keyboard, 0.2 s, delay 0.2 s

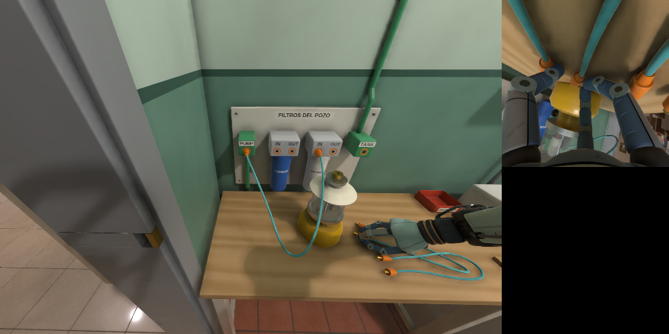R 373 506 317, -56 75 35, -55 -3 -83, 23, tips 0 -43 150, 5 2 145, -10 5 147. Base. Camera 523, 0 57 82, 100 0 0

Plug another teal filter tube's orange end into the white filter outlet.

> x11 thumb 0 4 -2
